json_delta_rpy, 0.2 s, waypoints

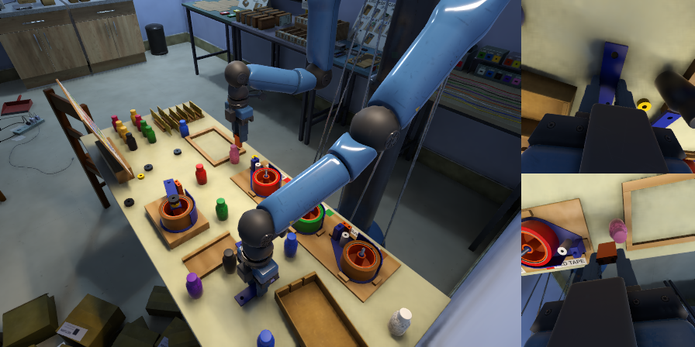R 349 -264 117, 0 -1 -100, 2 -100 1, 27. L 606 162 5, 0 0 -100, 0 -100 0, 27. Base. Camera 828 456 694, -47 -59 -66, -78 62 0

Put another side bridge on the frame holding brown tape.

{"right": {"position": {"x": -21.9, "y": 42.9, "z": -4.3}, "rotation": {"roll": 0.6, "pitch": -0.1, "yaw": -0.4}, "grip": 0.01}, "left": {"position": {"x": 0.0, "y": -0.1, "z": -0.2}, "rotation": {"roll": 0.0, "pitch": 0.1, "yaw": 0.0}, "grip": 0.01}, "base": {"forward": 0.1, "left": 0.0, "turn_left": 0.0}}
